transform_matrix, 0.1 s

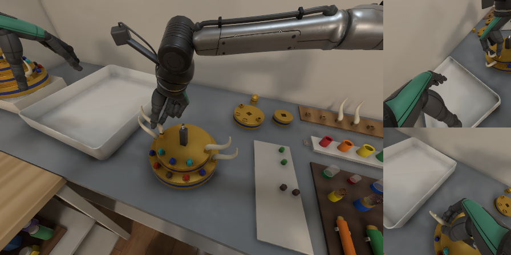R 501 70 118, -25 41 -88, 90 -23 -37, 5, tips 15 37 124, 24 57 125, 5 58 125, -10 43 56, -22 42 51. L 563 303 223, 0 0 -100, -79 61 0, 96, tips 15 12 123, 21 -106 124, 4 -106 125, -13 -107 122, -28 -104 102. Base. Head -3 31. Camera 201 -4 405, 70 -4 -72, -5 -100 1
right matrix: 0.355 0.900 -0.253 0.501 0.882 -0.232 0.410 0.070 0.311 -0.368 -0.876 0.118; gripper: 0.005; thumb: 0.015 0.037 0.124; index: 0.024 0.057 0.125; middle: 0.005 0.058 0.125; ring: -0.010 0.043 0.056; little: -0.022 0.042 0.051
left matrix: -0.610 -0.793 -0.001 0.563 -0.793 0.610 -0.003 0.303 0.003 -0.001 -1.000 0.223; gripper: 0.096; thumb: 0.015 0.012 0.123; index: 0.021 -0.106 0.124; middle: 0.004 -0.106 0.125; ring: -0.013 -0.107 0.122; little: -0.028 -0.104 0.102
base: 0.000 0.000 0.000
head: -0.052 0.540

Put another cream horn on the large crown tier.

right matrix: 0.329 0.907 -0.263 0.501 0.882 -0.196 0.429 0.070 0.337 -0.373 -0.864 0.114; gripper: 0.000; thumb: 0.016 0.056 0.116; index: 0.022 0.047 0.122; middle: 0.005 0.048 0.121; ring: -0.011 0.044 0.055; little: -0.022 0.041 0.051
left matrix: -0.610 -0.793 -0.001 0.563 -0.793 0.610 -0.002 0.303 0.003 0.000 -1.000 0.223
